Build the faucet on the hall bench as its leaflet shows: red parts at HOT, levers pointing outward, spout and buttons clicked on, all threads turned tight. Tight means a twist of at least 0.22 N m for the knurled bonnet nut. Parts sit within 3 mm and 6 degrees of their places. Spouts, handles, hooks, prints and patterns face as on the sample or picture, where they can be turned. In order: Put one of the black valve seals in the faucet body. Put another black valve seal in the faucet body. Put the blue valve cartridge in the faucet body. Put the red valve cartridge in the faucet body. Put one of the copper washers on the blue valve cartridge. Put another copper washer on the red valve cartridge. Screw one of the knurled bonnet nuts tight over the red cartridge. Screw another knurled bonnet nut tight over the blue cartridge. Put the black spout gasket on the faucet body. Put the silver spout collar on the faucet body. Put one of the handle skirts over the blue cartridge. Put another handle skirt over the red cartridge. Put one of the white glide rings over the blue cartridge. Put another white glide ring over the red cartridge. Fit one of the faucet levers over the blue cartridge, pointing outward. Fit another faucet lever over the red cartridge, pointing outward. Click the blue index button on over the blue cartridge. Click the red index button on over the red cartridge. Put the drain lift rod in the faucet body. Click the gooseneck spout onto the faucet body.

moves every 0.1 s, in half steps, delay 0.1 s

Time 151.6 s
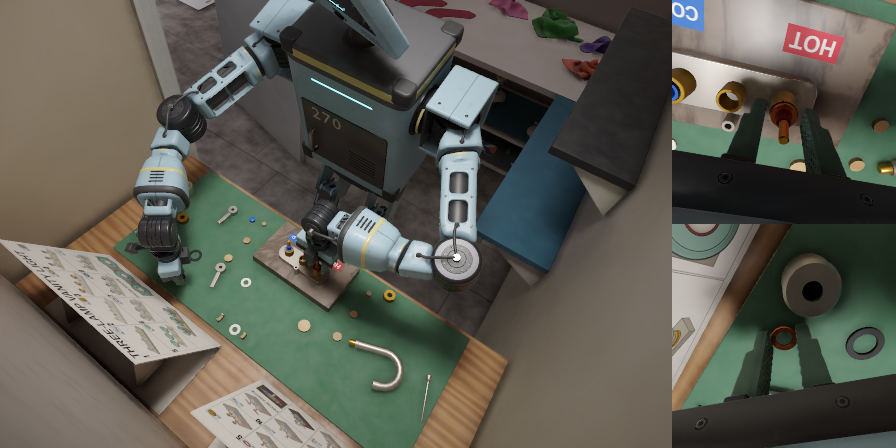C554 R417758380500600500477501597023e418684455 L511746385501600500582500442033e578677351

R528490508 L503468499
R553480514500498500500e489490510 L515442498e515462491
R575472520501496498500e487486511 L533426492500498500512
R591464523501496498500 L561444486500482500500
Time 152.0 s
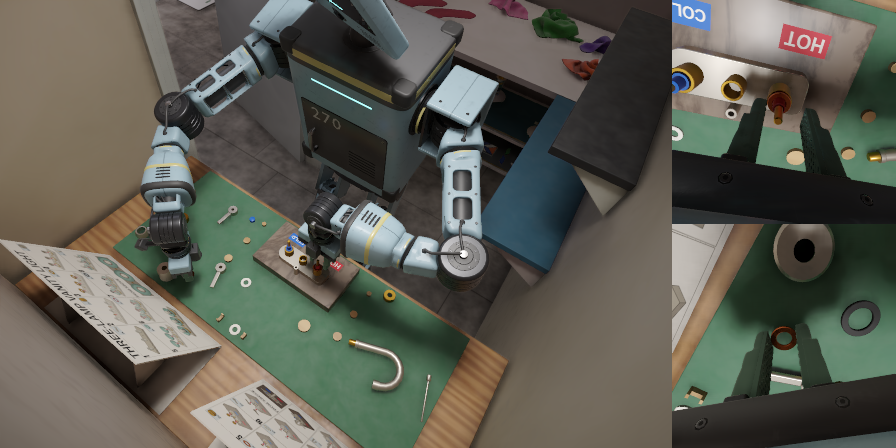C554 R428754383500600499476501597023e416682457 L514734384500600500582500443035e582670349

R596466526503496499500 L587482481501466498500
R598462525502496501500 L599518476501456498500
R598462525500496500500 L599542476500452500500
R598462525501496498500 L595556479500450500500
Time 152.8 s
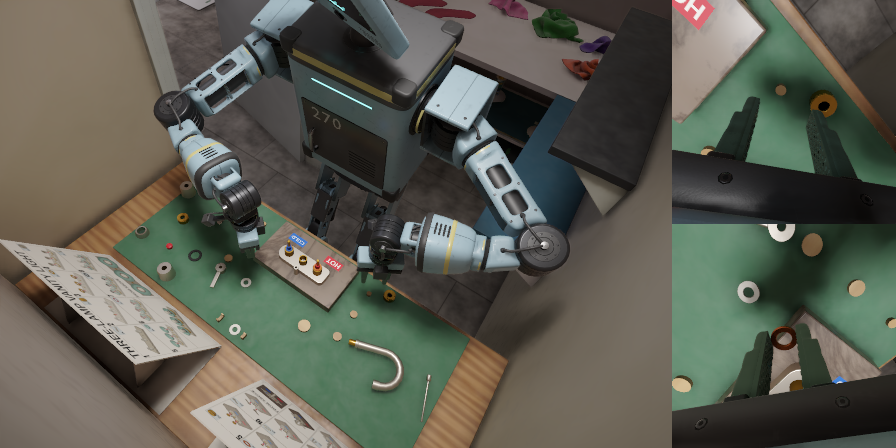C554 R470738394500600500470500595023e419680452 L553748376500600501600500506045e625671360

R593466524501496498500 L561546486500466500500
R581472521 L536536491500480500500
R565482516500496500500 L514528497
R540500511 L503516499
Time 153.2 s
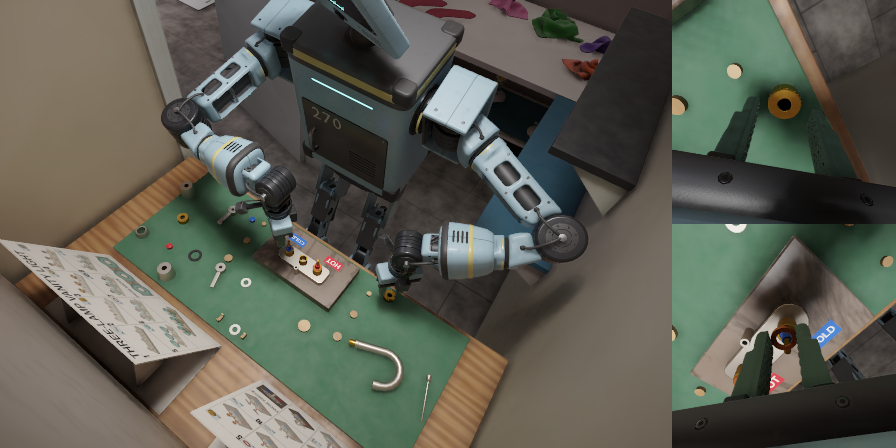C554 R487732399500600500468500595023e426680445 L562756374500600501597500522045e632671365

R518514504
R506512501
hold
R500500500
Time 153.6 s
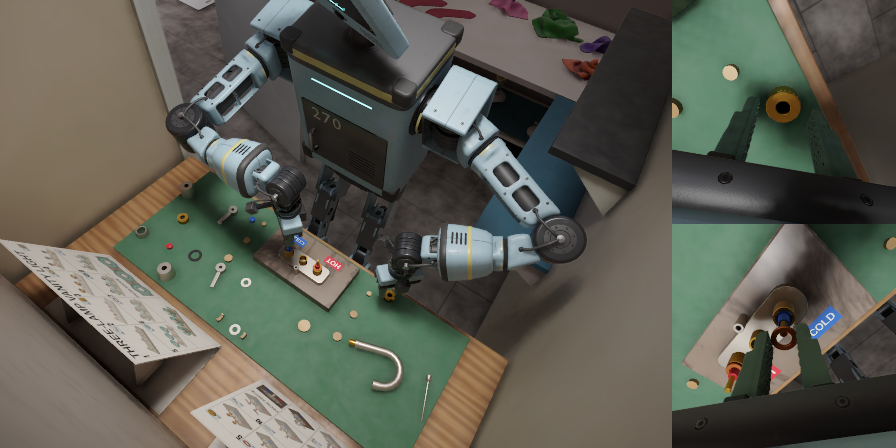C554 R490734399500600500467500594023e427681444 L562756374500600501597500522045e632671365

hold
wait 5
R498514499 L500508500
R498528499 L500516500
R500534500e503510502 L500522500
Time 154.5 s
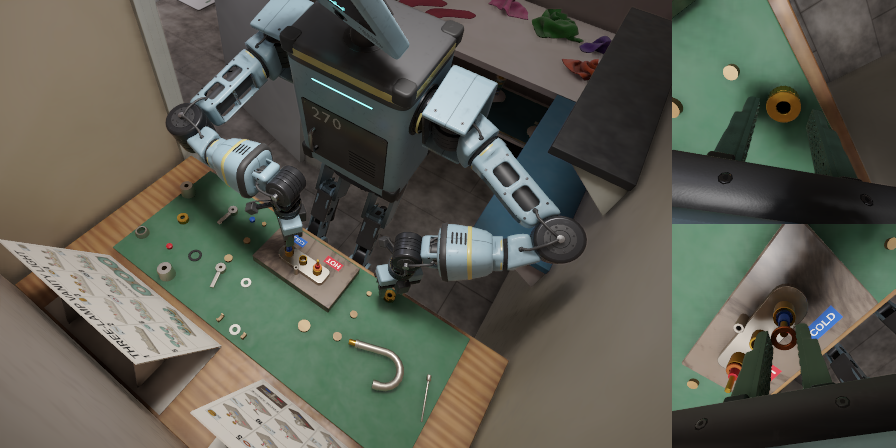C554 R489736399501600500467500594023e427683445 L562757374500600501598500522045e631672365

R500530500 L500524500
R500522500 L500520500
R500514500 L500514500
L500506500
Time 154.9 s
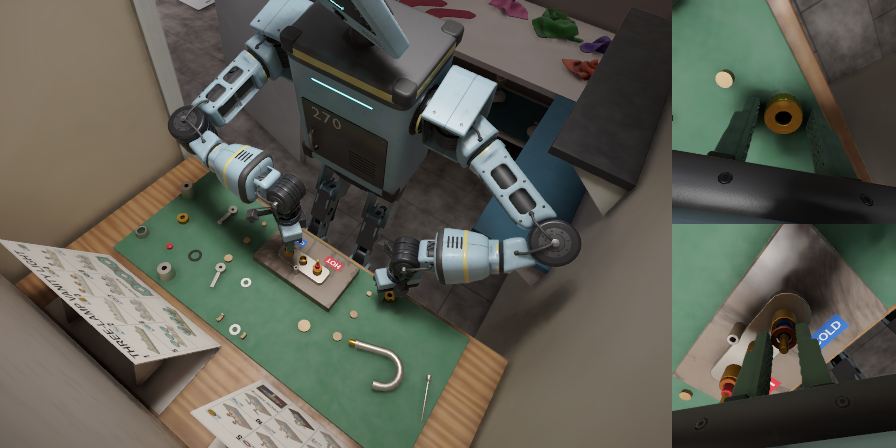C554 R490741399501600500467500594023e428684445 L562762374500600501598499522045e630674364

hold
hold
L500500500500500500480
hold
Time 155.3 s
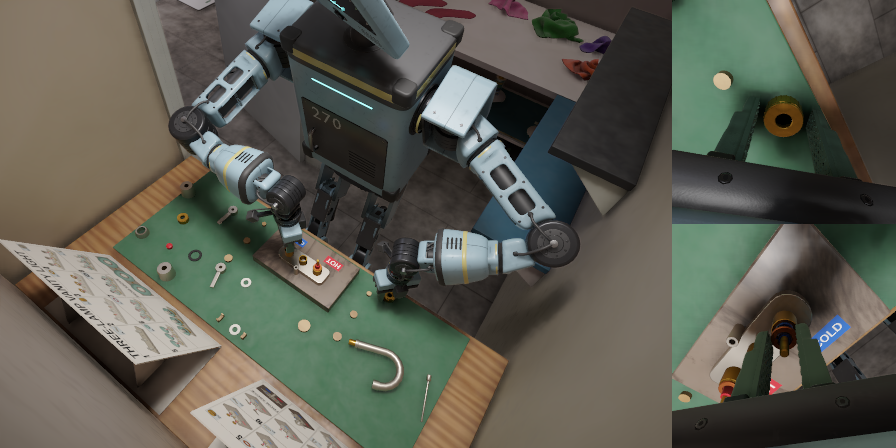C554 R490742399501600500467500594023e428685445 L562762374500600501598500522045e630674364

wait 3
L500500500500500500492
hold
hold
R500508500 L500488500
R500516500 L500476500
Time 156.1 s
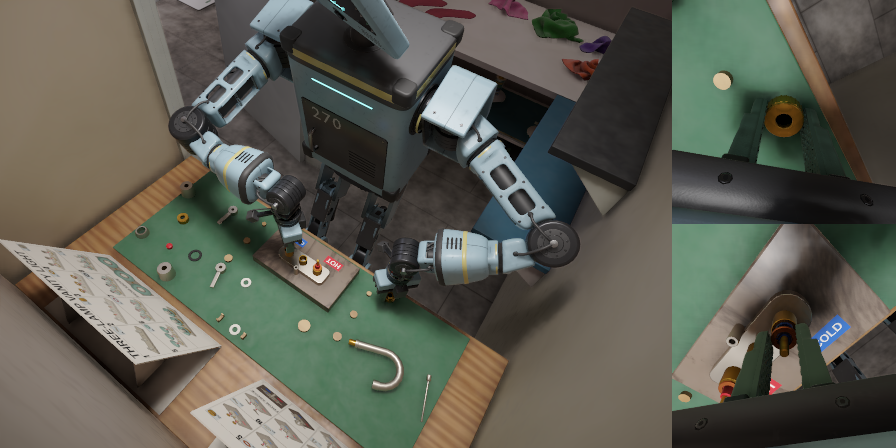C554 R490742399501600500467500594023e428685446 L562762374500600501598499522032e630674364

R500518500 L500472500
R500512500 L500478500
R500506500 L500486500
hold
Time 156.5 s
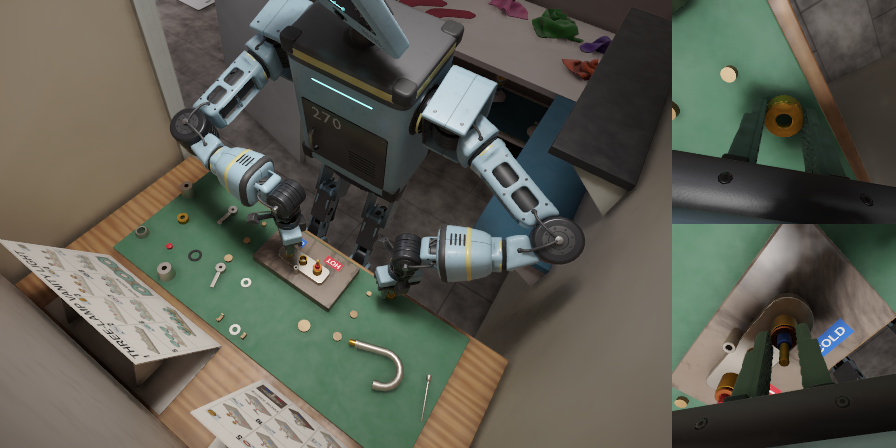C554 R490745399501600500467500594023e428686446 L562757374500600501598500522032e632672365

hold
hold
R500502500502500501510
R500502500502500501509
hold
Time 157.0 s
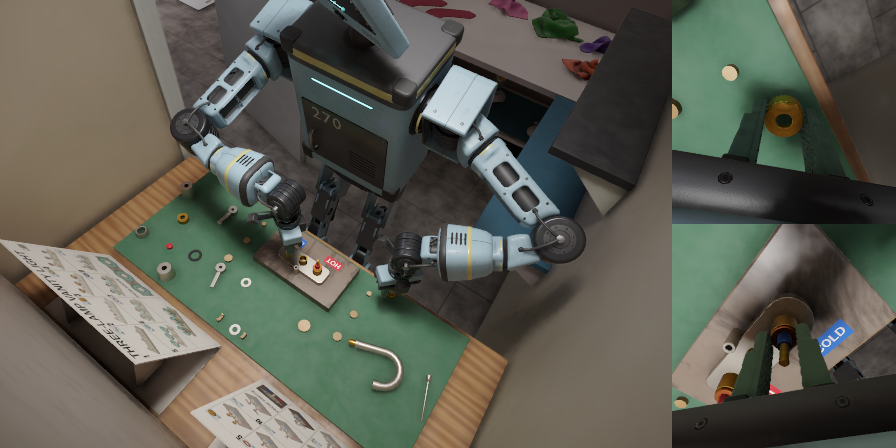C554 R490745399500600501467499594030e428686446 L562757374500600501598499522032e632672365

hold
R491498499498504499518 L500492500
R478494498500508500500 L498482499
R453490497500512500500 L487464502
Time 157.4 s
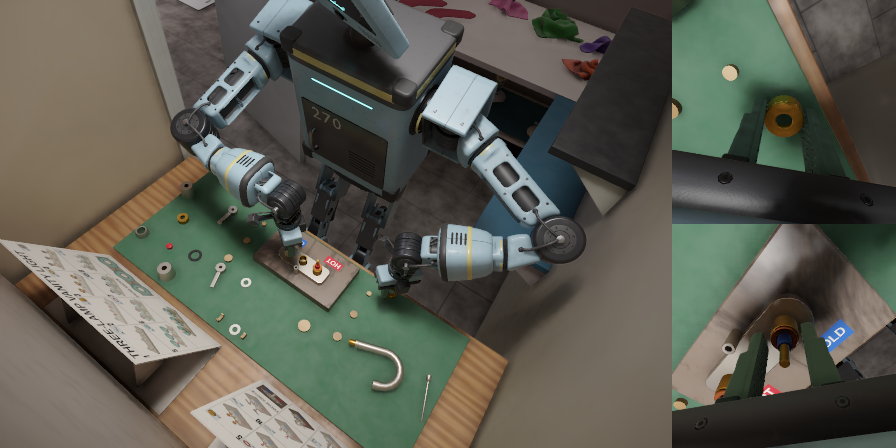C554 R489745399500600500468500595032e428686446 L562756374500600501598500522032e632671365

R426484494500520500500 L471444508
R406480492500526500500 L448438513e459492470
R398476491500528500500e453474542 L426450518e427502458
R395478492500530500500e457474544 L413462519
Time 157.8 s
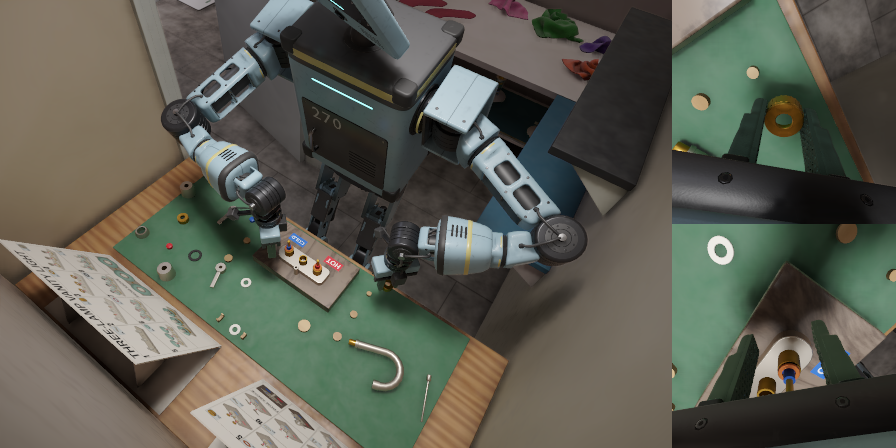C554 R472741398500600501484500599050e418682455 L554745376500600501598500522032e624670359

R394474489500530500500e462474543 L408466521
R395478492500530500500e466480540 L406468522
R393476491500530500500e471480536 L406468522
R395476492500528500500e476480532 L408468521
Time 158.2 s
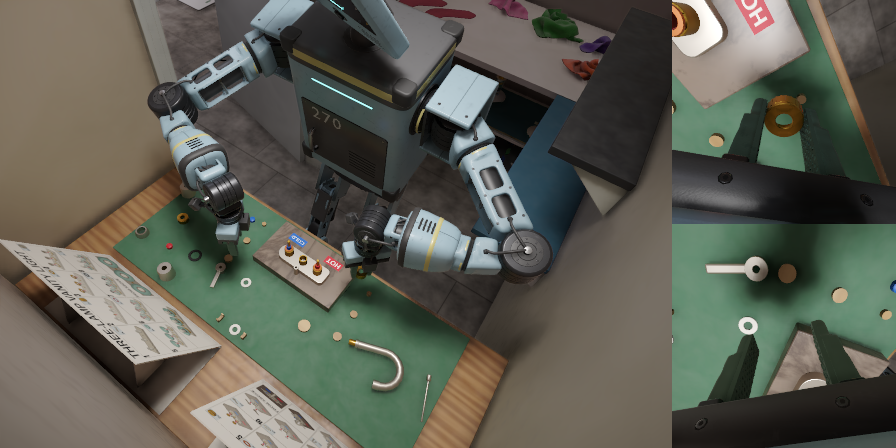C554 R449736395501600500506500600050e410678463 L534738380501600501598499522032e602672352

R395474492500528500500e479480527 L409470522
R404480493500526500500e485484521 L417476520
R415486493499524502500e490486513 L431484516
R440496494499516502500 L452494510
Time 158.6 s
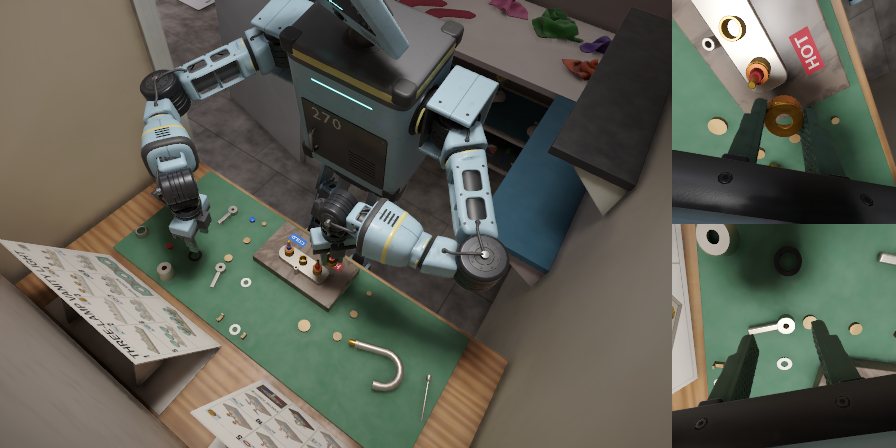C554 R428731393501600500526499596050e407674468 L516732384501600501598499522032e582672350

R471512498500508500500 L475510506
R491516499 L492514502
R498510499 L500508500
hold
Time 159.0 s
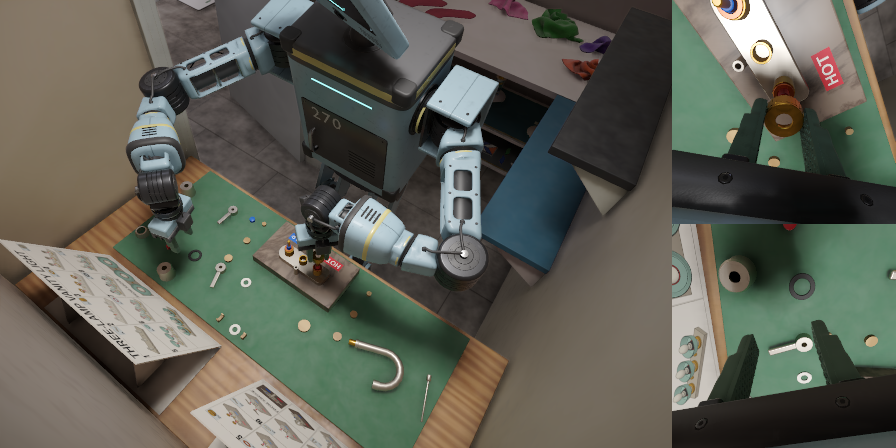C554 R422733393501600500532499595050e407674469 L511733385501600501598499522032e578674350

hold
hold
L500510500
L501522498
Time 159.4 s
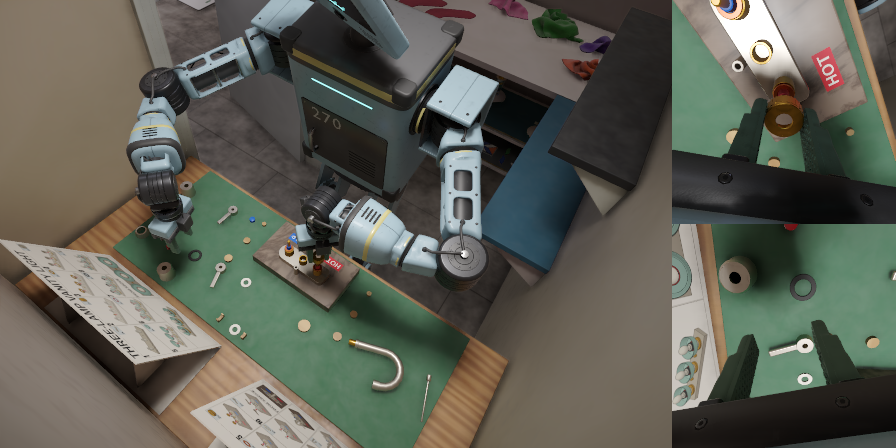C554 R422733393501600500532500595050e407674468 L511734385501600500598499522032e579674350

L500532500
L500538500
L500536500
L500530500
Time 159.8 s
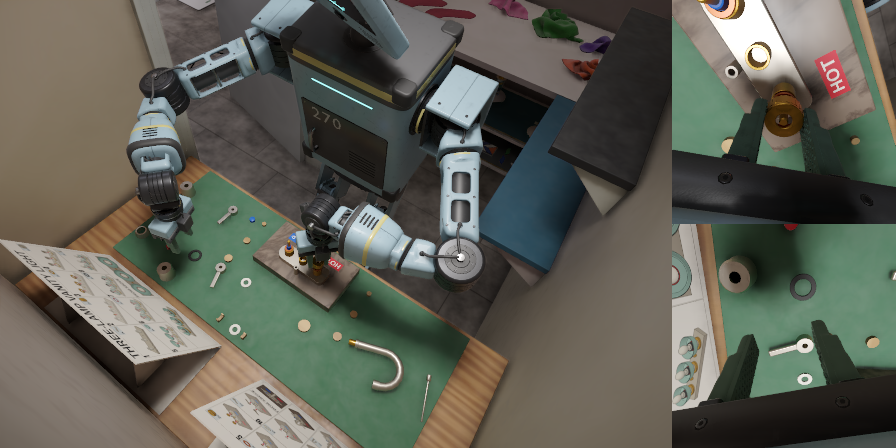C554 R422733393501600500532500595050e407675468 L511742385501600501598499522032e579678351

L500520500
L500512500
L500508500
L502506501
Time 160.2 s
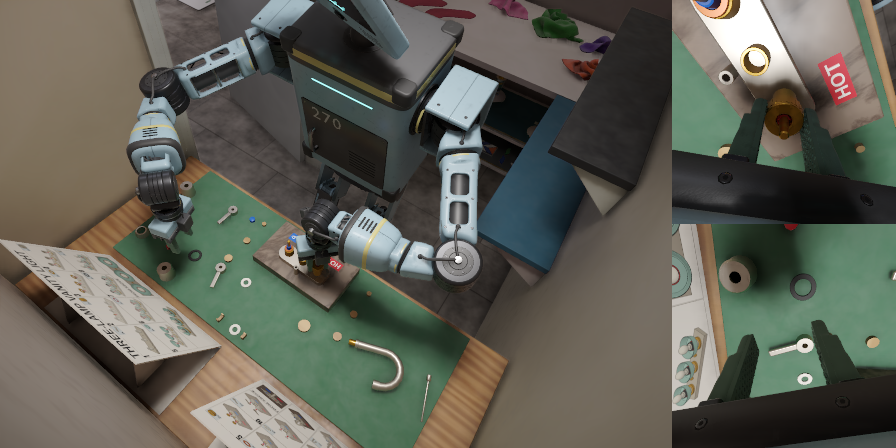C554 R422733393501600500532500595050e407674468 L511745385501600500598499522032e579680352

L502504501
hold
L500500500
hold
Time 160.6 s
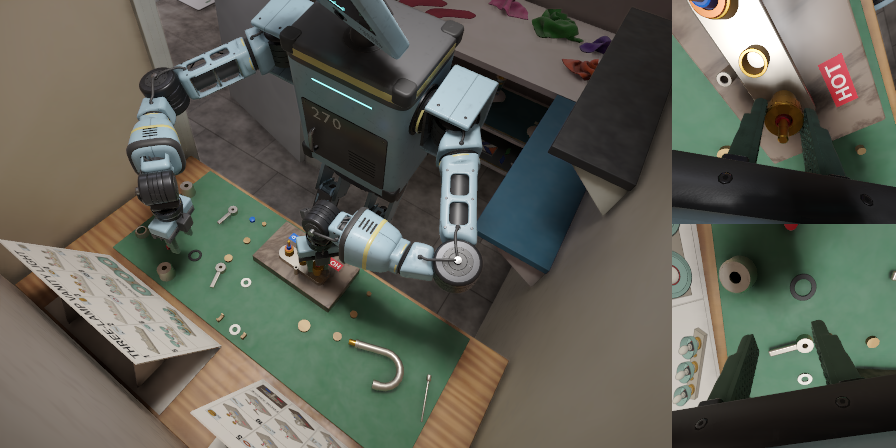C554 R422733393501600500532500595050e407674468 L511746385501600501598499522032e579680352

hold
L500504500
L500508500498508499500
L500506500498544499500
R500500500 L500504500500584500500e491480495
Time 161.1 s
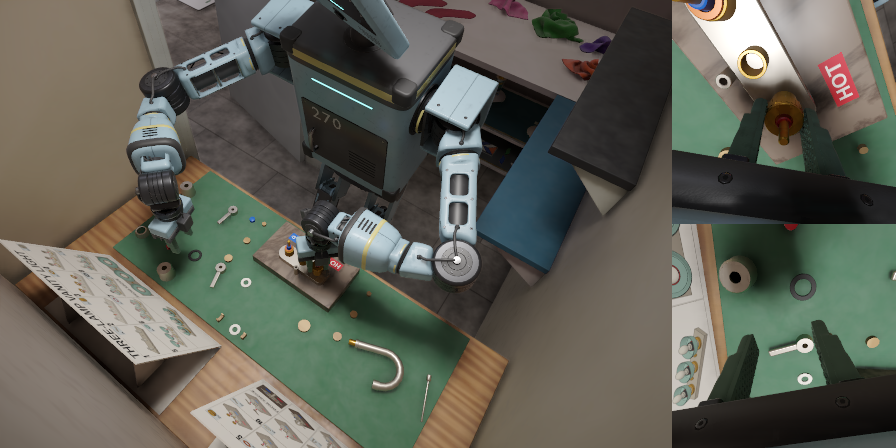C554 R422733393501600500532500595050e407674468 L511746385501600500600499509032e579680352

L500504500501606498500
L500504500498610499500
L500504500498612499500e490478496
L500504500498612499500
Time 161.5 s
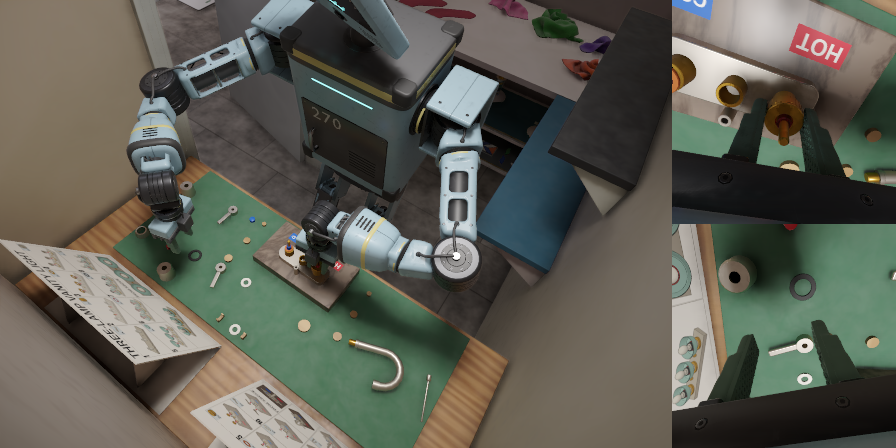C554 R422733393501600500532500595050e407675468 L511746385500600500583500444032e578676351

L500504500498610499500
L500504500498610499500e489478495
L500504500498610499500
L500504500498610499500
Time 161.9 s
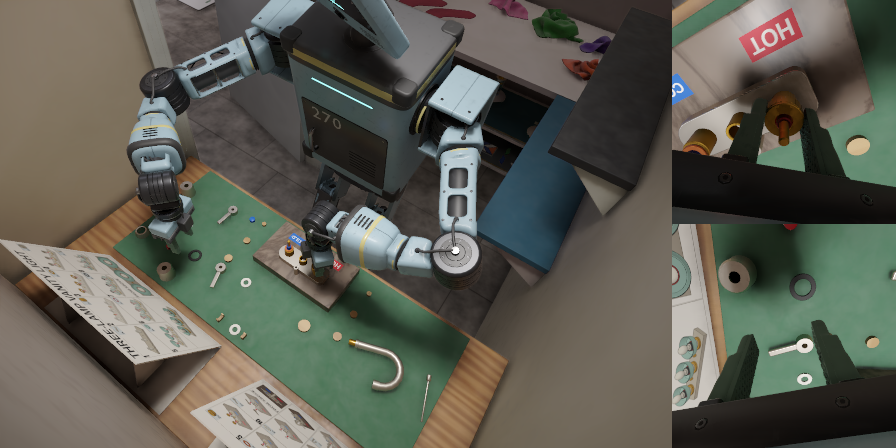C554 R422733393501600500532500595050e407674468 L511746385500600501516501401032e576671350

L500504500498610499500
L500504500498610499500e487478499
L500504500498610499500
L500504500497610501500
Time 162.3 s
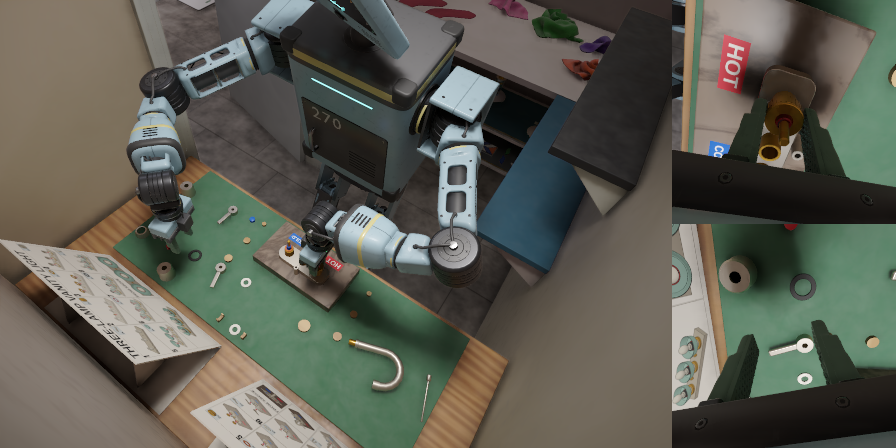C554 R422733393501600500532500595050e407674468 L511746385500600501440501420032e574667349

L500504500497610501500e487480499
L500504500497610501500
L500504500499612502500
L499504502500612500500
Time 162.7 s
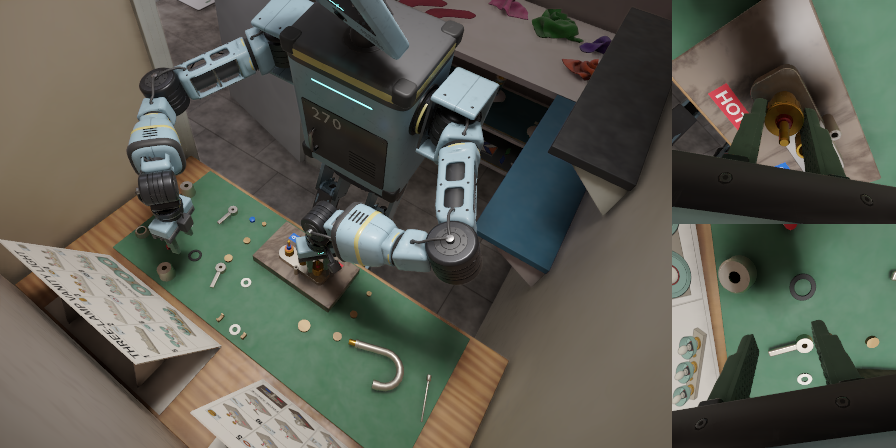C554 R422733393501600500532500595050e407675468 L511746385501600501400501498032e572662349

L499504502500610500500e487480502
L499504502500610500500
L499504502500610500500
L499504502500610500500e487482502
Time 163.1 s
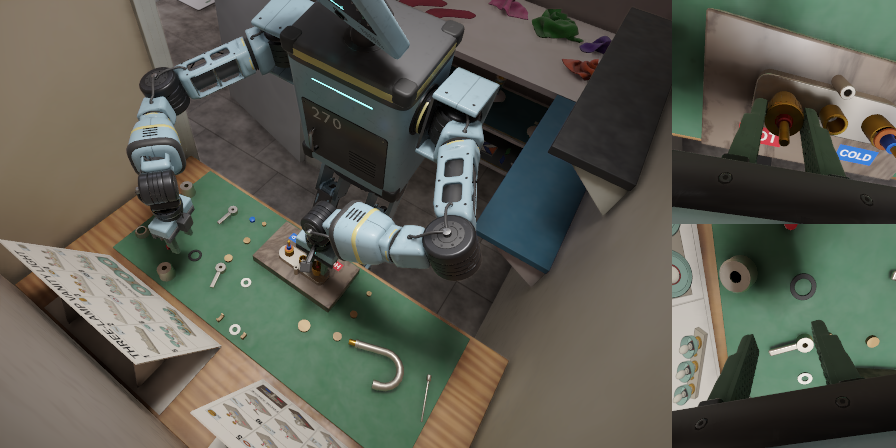C554 R422733393501600500532500595050e407674468 L511746385501600501429500571032e570658349

L499504502500610500500
L499504502500604500500
L499504502500566500500
L499504502500526500500
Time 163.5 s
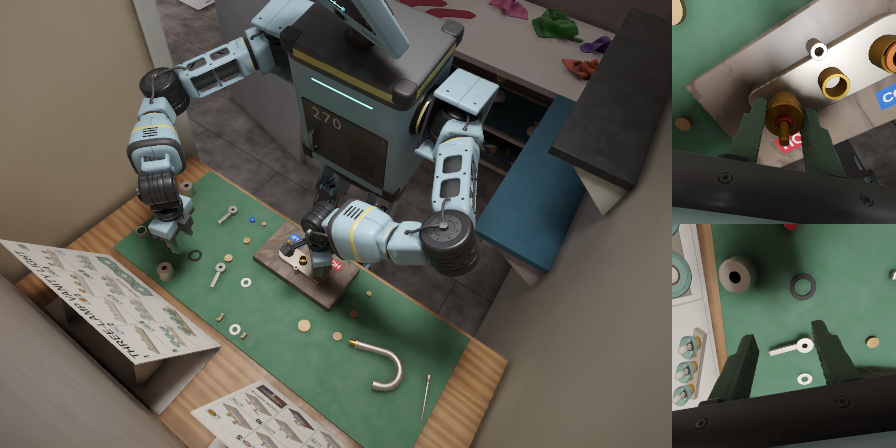C554 R422733393501600500532500595050e407674468 L511746385501600501489499599032e568655350

hold
hold
L499504502500500500510
L499504502500500500508
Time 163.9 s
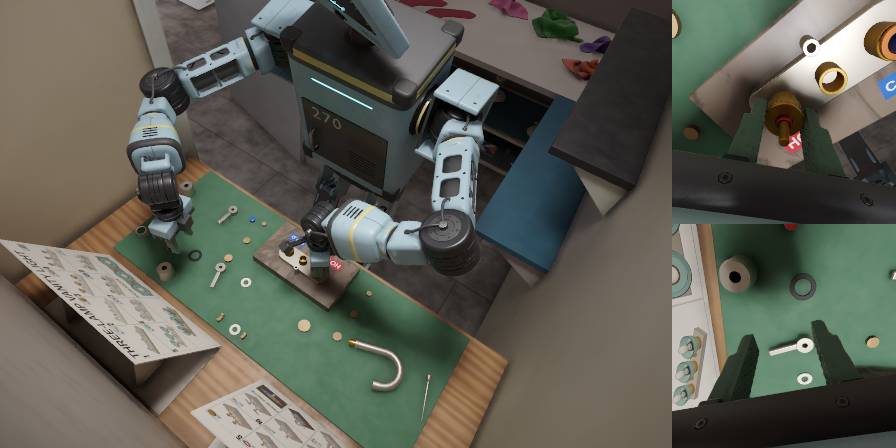C554 R422733393501600500532500595050e407674468 L511746385501600501491499600034e568655350

hold
hold
L500500500500492500500
L500500500500456500500
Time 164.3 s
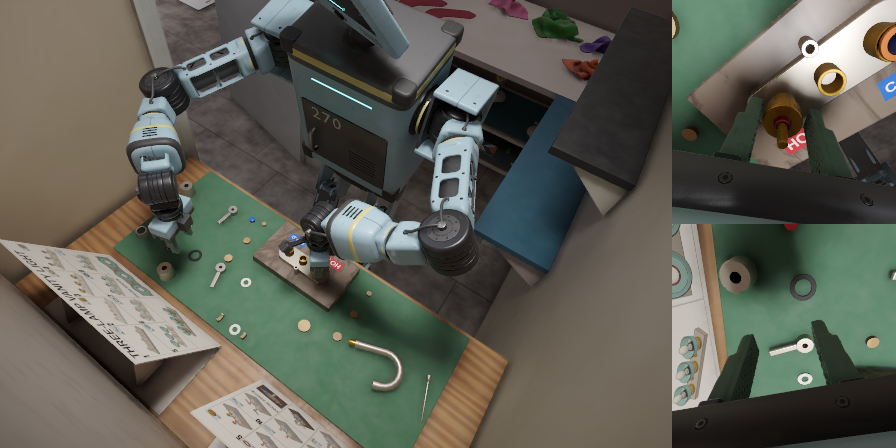C554 R422733393501600500532500595050e407674468 L511747385501600501489499599040e568655350

L500500500499416502500e507508500
L501500498500398500500
L500498500500394500500
L500502500500394500500
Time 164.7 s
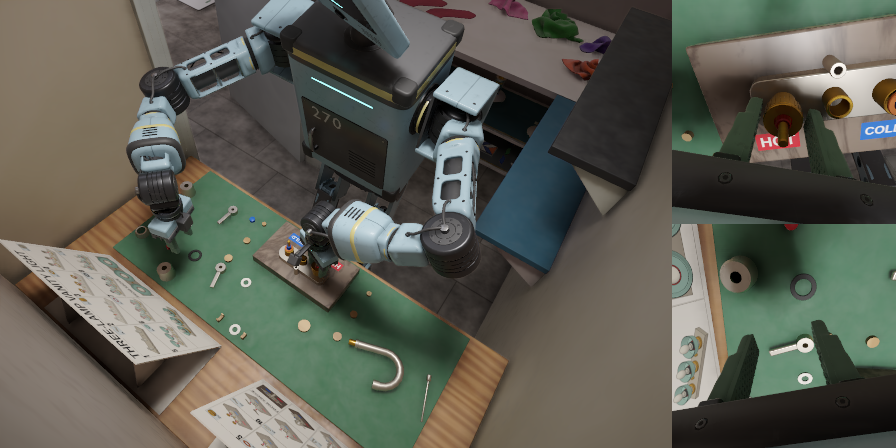C554 R422733393501600500532500595050e407674468 L511747385501600501429500570040e570658349

L500500500500396500500e508514498
L500500500500394500500
L500500500500394500500
L500500500500394500500
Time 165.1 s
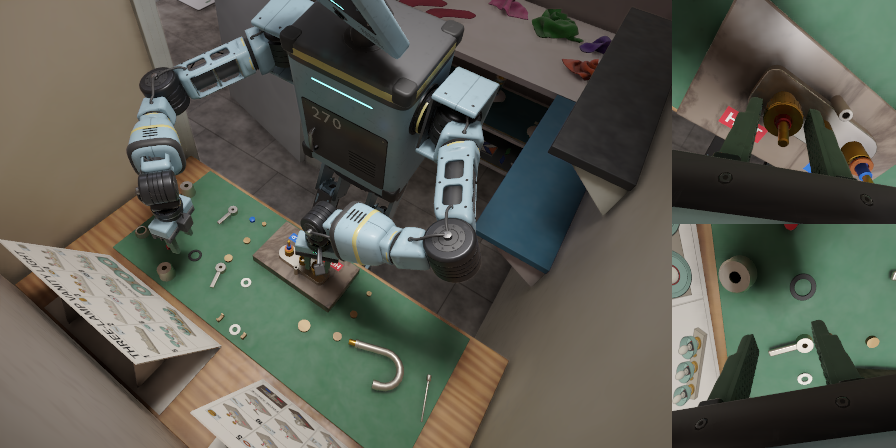C554 R422733393501600500532500595050e407674468 L511747385501600501400501500040e572662349

L500500500499394502500e508514498
L500500500499394502500
L500500500500394500500
L501498498500394500500e509516501
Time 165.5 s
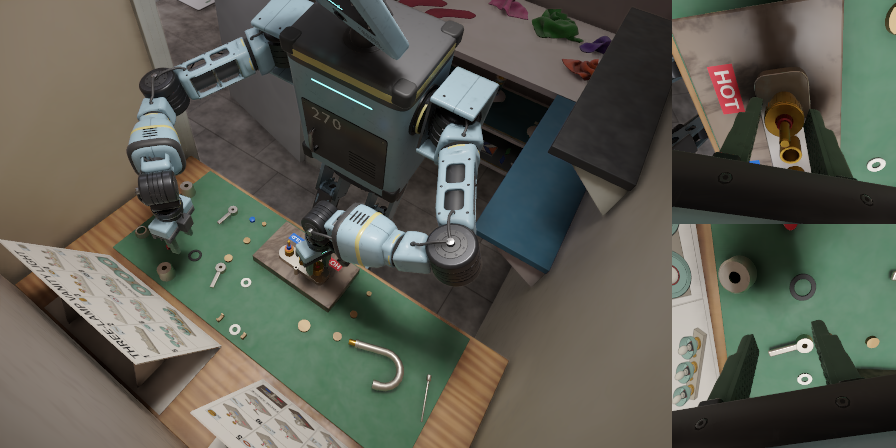C554 R422733393501600500532500595050e407675468 L511747385500600500423500437040e573665349

L501500498502394501500
L502500501502396501500
L500500500500396500500e505518503
L500500500500394500500
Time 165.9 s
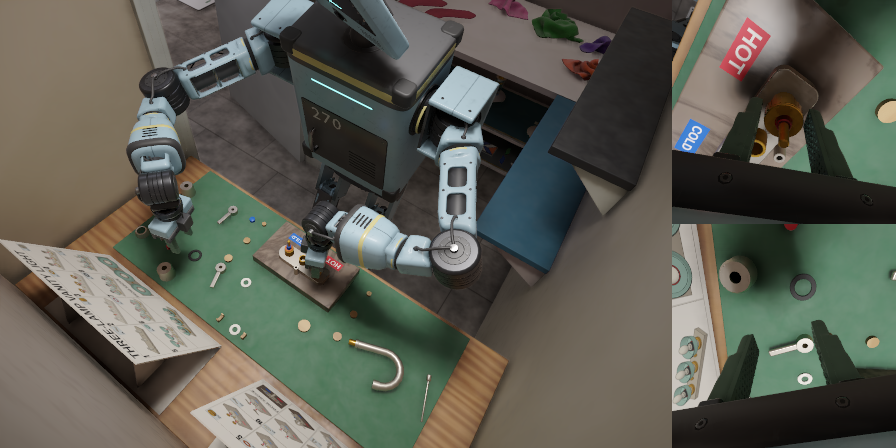C554 R422733393501600500532500595050e407675468 L511746385501600500499500400040e575670350

L500500500500394500500
L502502501500394500500e508518502
L500500500500394500500
L500500500500394500500
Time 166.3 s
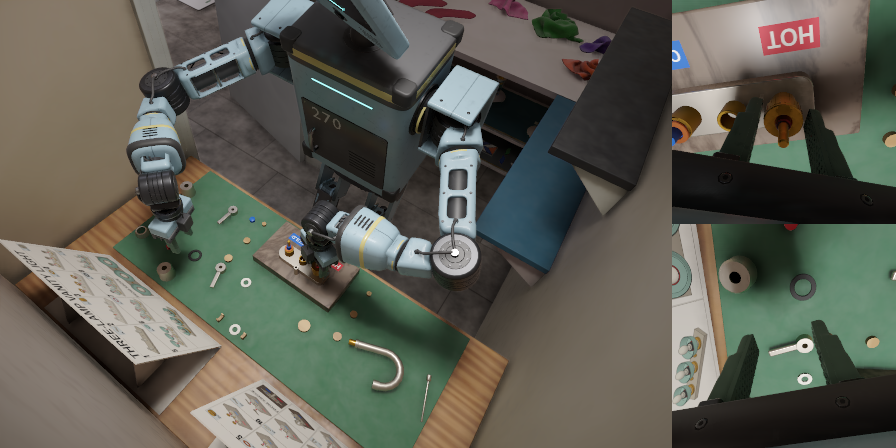C554 R422733393501600500532500595050e407674468 L511746385501600500563499422040e576673350

L500500500502394501500e508520502
L500500500500394500500
L500500500500394500500
L500498500499394502500e507520507
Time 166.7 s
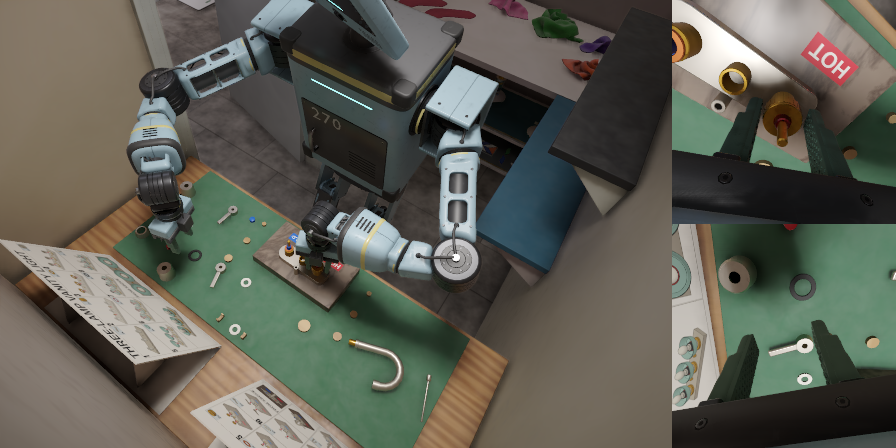C554 R422733393501600500532500595050e407675468 L511746385502600500599498489040e578677351

L502500501500402500500
L500500500500438500500
hold
hold
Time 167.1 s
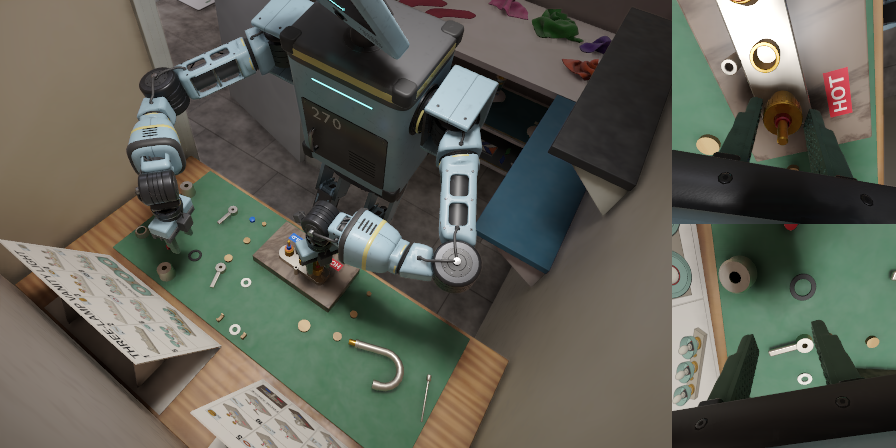C554 R422733393501600500532500595050e407674468 L511746385501600500590499544040e579681352

L500500500500500500500
L502500501500500500485
hold
hold
hold
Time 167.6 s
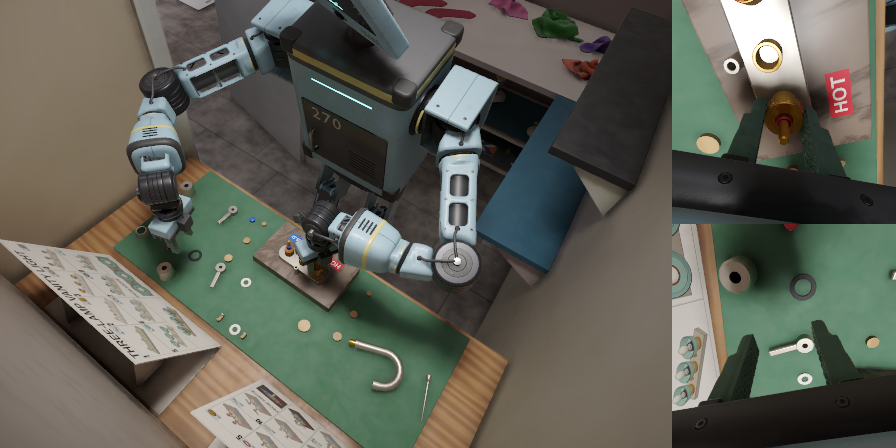C554 R422733393501600500532500595050e407674468 L511746385501600500589499545032e579681352

L502500501500526500500
L502500501500568500492e494482494
L502502501501600498500
L502502501501612498500
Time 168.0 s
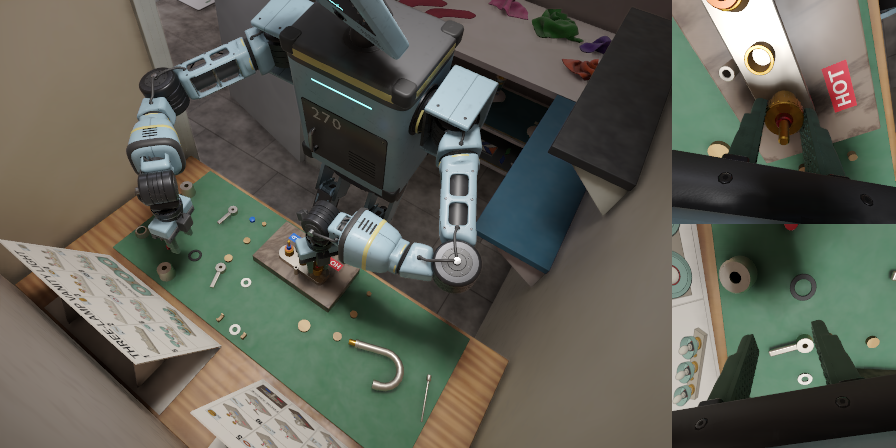C554 R422733393501600500532500595050e407675468 L511746385501600500599499514031e578679351

L502502501500614500500e493476496
L502502501498614499500
L502502501498612499500
L502502501498612499500e491478495
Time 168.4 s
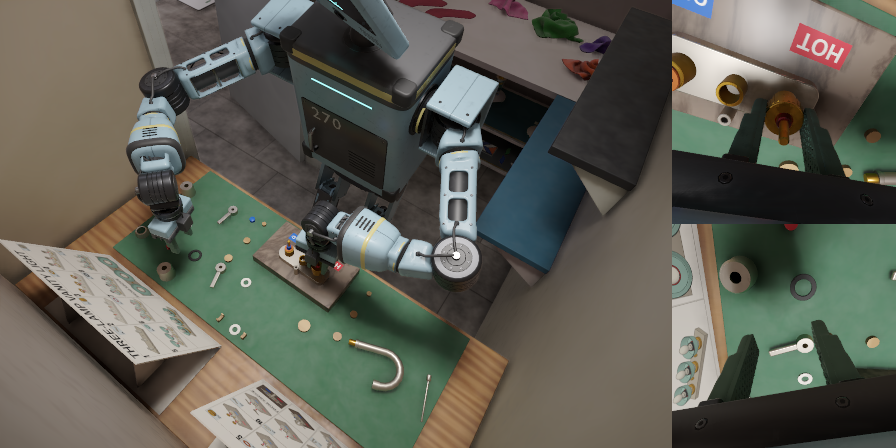C554 R422733393501600500532500595050e407674468 L511746385500600500577500436031e577674350

L502502501498612499500
L503502499498612499500
L503502499498612499500e490476496
L503502499498612499500
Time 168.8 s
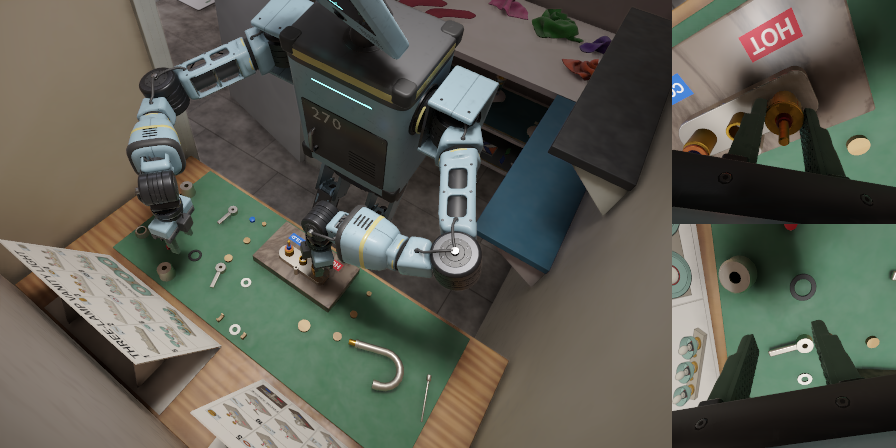C554 R422733393501600500532500595050e407675468 L511746385500600501516501401031e576671350

L503502499498612499500
L503502499498612499500
L503502499497614501500e488476500
L503502499497612501500
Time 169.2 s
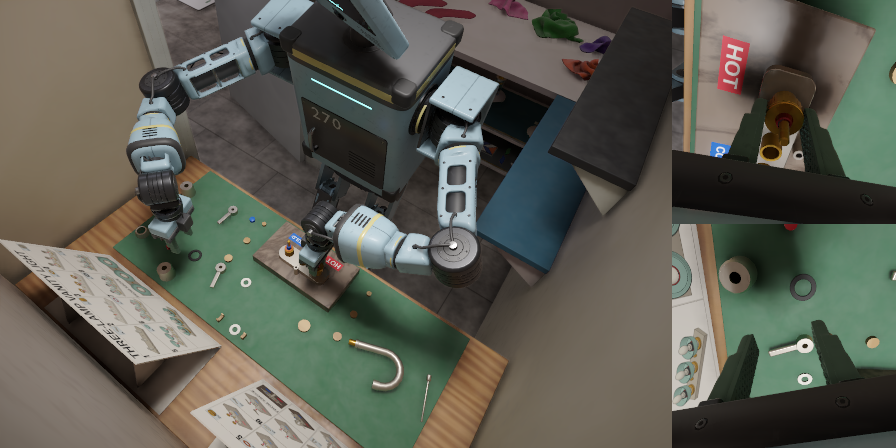C554 R422733393501600500532500595050e407675468 L511746385501600501438501421031e574667349

L503502499497612501500
L501502498497612501500
L501502498497612501500e488478500
L501502498499612502500
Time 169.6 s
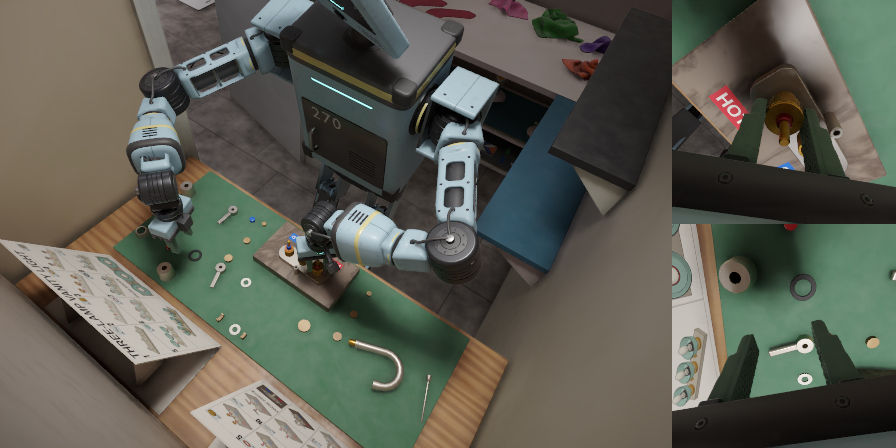C554 R422733393501600500532500595050e407674468 L511746385501600501400501502031e571661349

L501502498500612500500
L500502500500612500500e490480501
L500502500500612500500
L500502500500612500500
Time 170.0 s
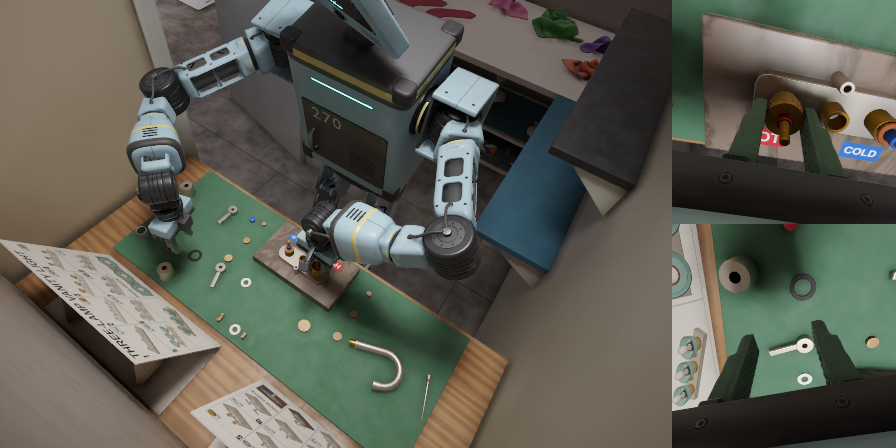C554 R422733393501600500532500595050e407674468 L511746385501600501434500575031e569657349

L500502500500612500500
L500502500500612500500e487480502
L500502500500588500500
L500502500500544500500
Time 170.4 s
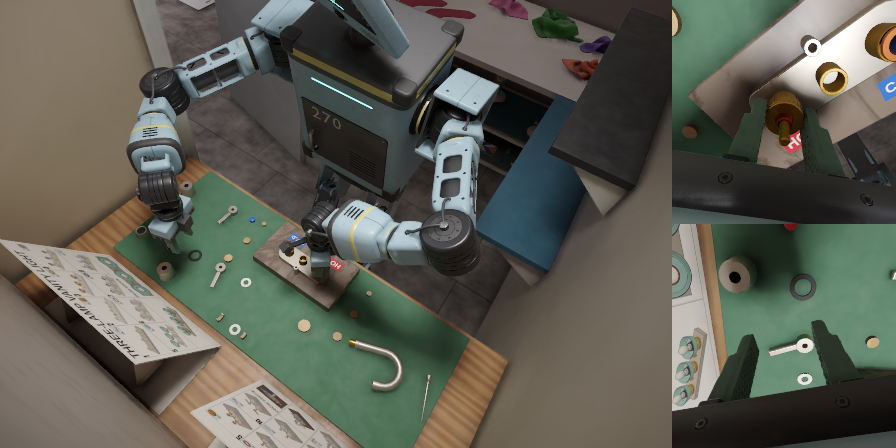C554 R422733393501600500532500595050e407675468 L511746385501600501508499600031e567653350

hold
hold
hold
L499502502500500500510
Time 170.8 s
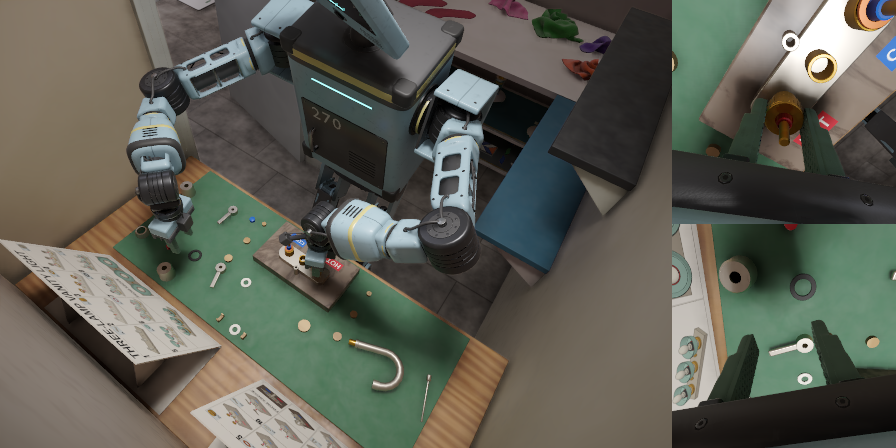C554 R422733393501600500532500595050e407674468 L511746385501600501519499598031e567653350

L499502502500500500508
hold
hold
L500500500500474500500
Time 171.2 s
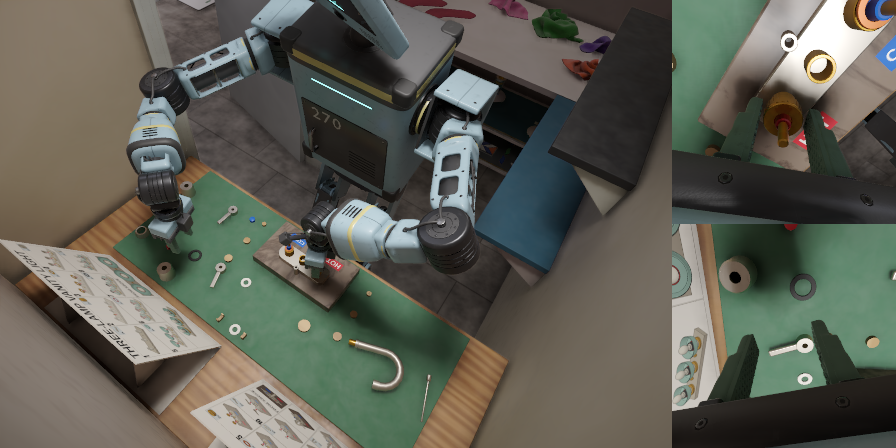C554 R422733393501600500532500595050e407674468 L511747385501600501520499598039e567653350

L500500500500430500500
L501500498500400500500
L501500498500390500500e508514498
L500500500500388500500
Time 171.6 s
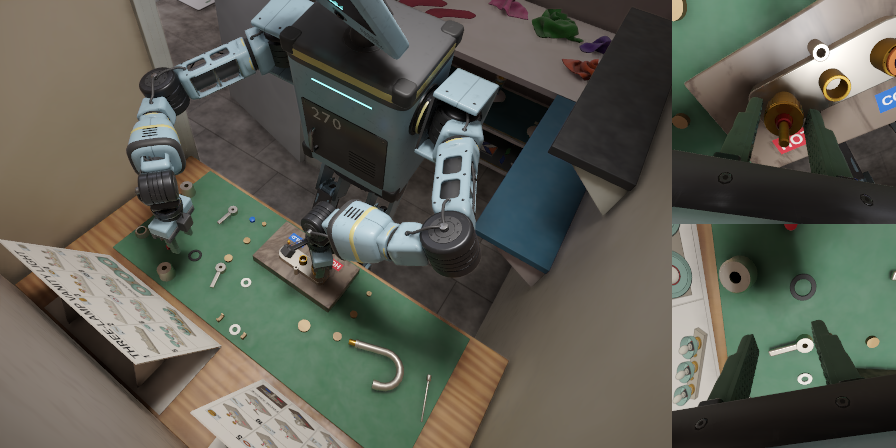C554 R422733393501600500532500595050e407675468 L511747385501600501458499591039e569656349

L499500502500388500500
L500500500500388500500
L500500500500388500500e509514501
L500500500499388502500
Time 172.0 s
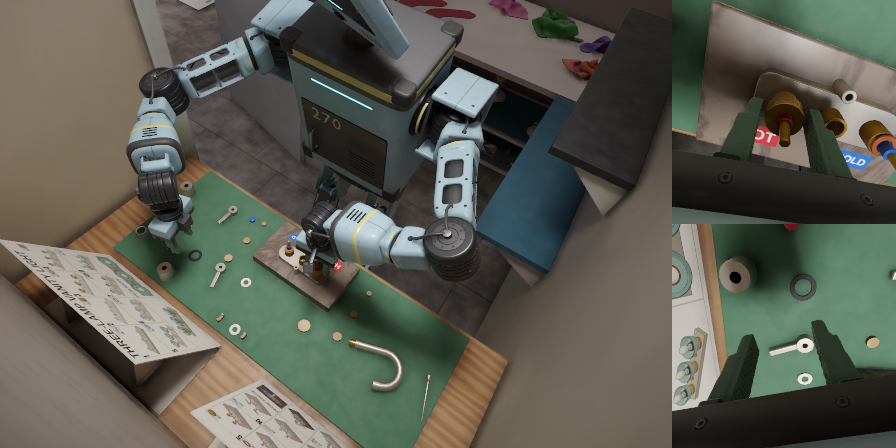C554 R422733393501600500532500595050e407675468 L511747385501600501408500540039e571660349

L500500500500388500500
L502502501500390500500
L498500499500390500500e507516500
L500500500500388500500
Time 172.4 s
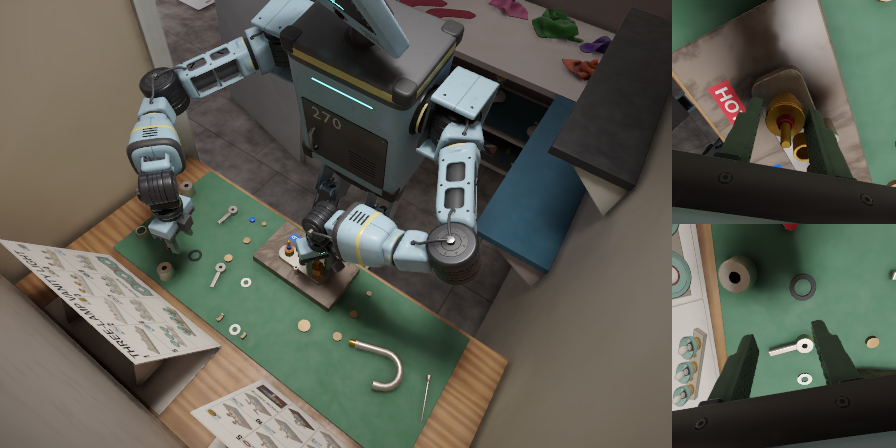C554 R422733393501600500532500595050e407674468 L511747385500600500408500460039e573664349

L501500498500388500500
L500500500500388500500e509518501
L500500500500388500500
L500500500500388500500
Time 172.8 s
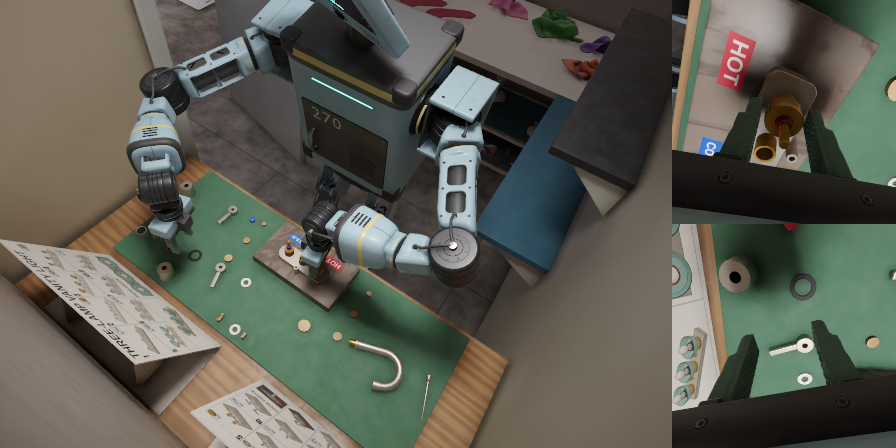C554 R422733393501600500532500595050e407674468 L511747385501600500477500403039e575668350

L500500500502388501500e509520501
L500500500501388503500
L500500500500388500500
L500500500500390500500e507518504
